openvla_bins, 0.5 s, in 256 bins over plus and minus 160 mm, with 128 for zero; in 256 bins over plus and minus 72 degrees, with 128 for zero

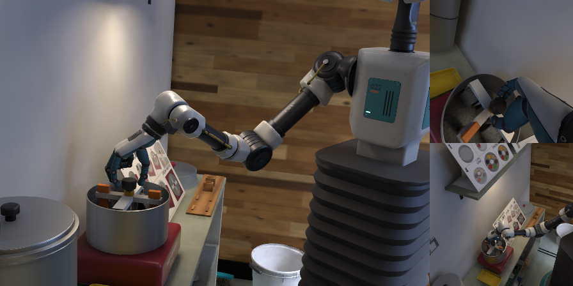R -224 100 1223, -8 96 28, -96 1 -29, 45, tips 15 17 124, 24 77 125, 6 77 125, -10 40 64, -22 39 59. Base. Camera 692, 8 -96 -27

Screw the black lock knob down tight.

127 128 126 135 33 101 120 128 128 128 128 128 128 128 128 128 128 128 129 128 128 128 128 128 128
